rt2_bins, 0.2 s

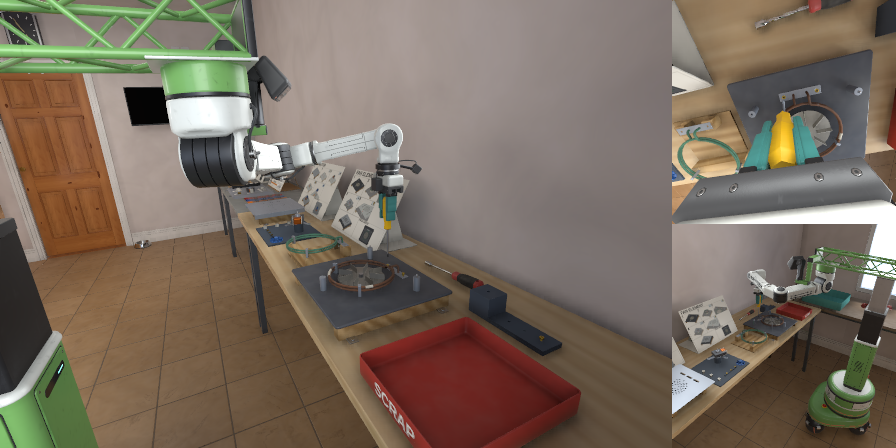R 790 151 211, -2 0 -100, -4 -100 0, 27. Base. Camera 281 -658 479, 37 88 -29, 91 -40 -5

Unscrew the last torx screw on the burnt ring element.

0 127 128 119 128 128 128 254 128 128 128
